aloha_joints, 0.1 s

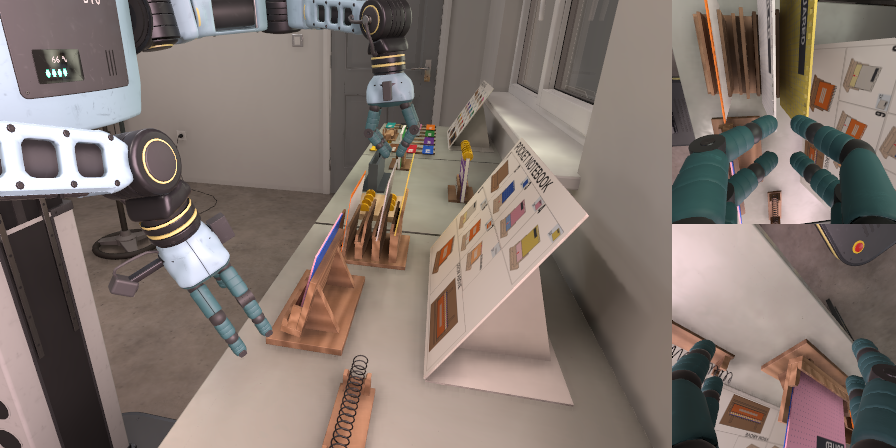R joints 73 56 -105 132 -131 57 127, 366 -105 111, 25 28 -93, -75 66 0, 112, tips 19 -66 131, 19 66 131, -19 66 131, -19 -66 131. L joints 102 54 -104 96 -88 79 41, 531 268 251, 13 -1 -99, 99 1 13, 10, tips 19 13 131, 19 -13 131, -19 -13 131, -19 13 131. Torso joints 738. Base. Camera 603 -532 434, -20 90 -39, 97 23 1
[1.773, 0.950, -1.818, 1.667, -1.541, 1.372, 0.715, 0.09, 0.019, 0.013, 0.131, 0.019, -0.013, 0.131, -0.019, -0.013, 0.131, -0.019, 0.013, 0.131, 1.272, 0.982, -1.837, 2.295, -2.287, 0.994, 2.224, 1.00, 0.019, -0.066, 0.131, 0.019, 0.066, 0.131, -0.019, 0.066, 0.131, -0.019, -0.066, 0.131, 0.738, 0.000, 0.000, 0.000]

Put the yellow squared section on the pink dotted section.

[1.748, 0.970, -1.813, 1.506, -1.541, 1.361, 0.536, 0.09, 0.019, 0.013, 0.131, 0.019, -0.013, 0.131, -0.019, -0.013, 0.131, -0.019, 0.014, 0.131, 1.272, 0.981, -1.837, 2.296, -2.287, 0.995, 2.224, 1.00, 0.019, -0.066, 0.131, 0.019, 0.066, 0.131, -0.019, 0.066, 0.131, -0.019, -0.066, 0.131, 0.738, 0.000, 0.000, 0.000]
